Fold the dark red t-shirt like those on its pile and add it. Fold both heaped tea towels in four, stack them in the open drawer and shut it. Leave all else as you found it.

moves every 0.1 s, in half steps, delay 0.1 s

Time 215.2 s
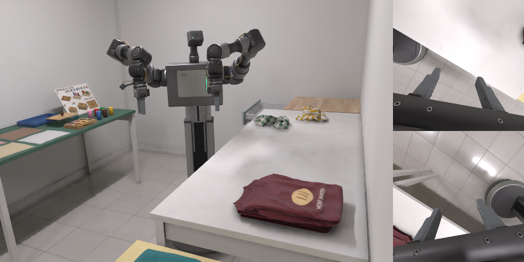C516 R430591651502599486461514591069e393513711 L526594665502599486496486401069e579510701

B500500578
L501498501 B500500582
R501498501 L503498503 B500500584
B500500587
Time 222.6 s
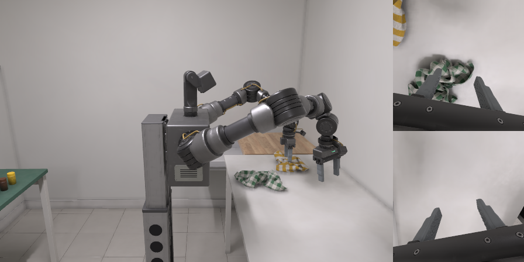C515 R627623521514599502410514459069e569545483 L625655645502600500495500400060e580563682

L486594452500504504500
L487598460499504503500
L489598470498506501500
L491596480
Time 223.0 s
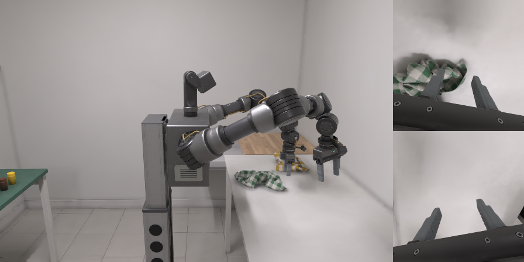C515 R627623521514599502410514459069e569545483 L623674637500600500492500400052e586575677

L493590490500502500500
L498578494
L499564498
L500542500
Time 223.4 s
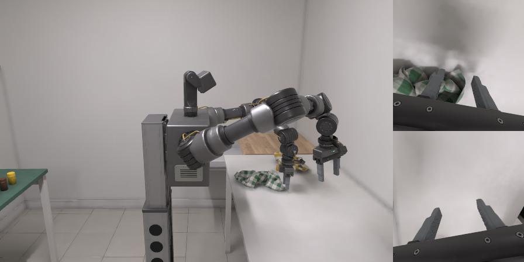C515 R627623521514599502410514459069e569545483 L622690635499600500491500400052e588587674

L501520502
hold
hold
hold
hold
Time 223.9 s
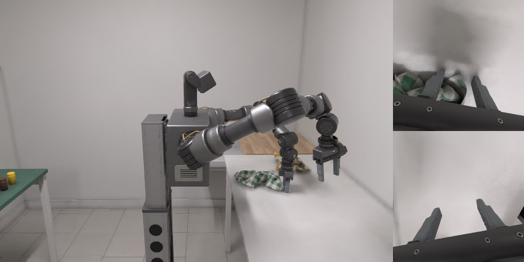C515 R627623521514599502410514459069e569545483 L622693636500600500491500400052e588589674

hold
hold
L500498500
hold
hold
hold
L500500500500500500489
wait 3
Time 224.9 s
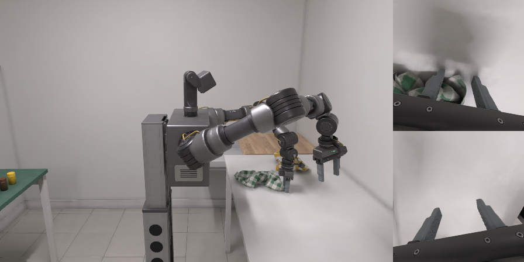C515 R627623521514599502410514459069e569545483 L622692636500600500491500400049e588588674

hold
hold
L498500501500500500490
hold
hold
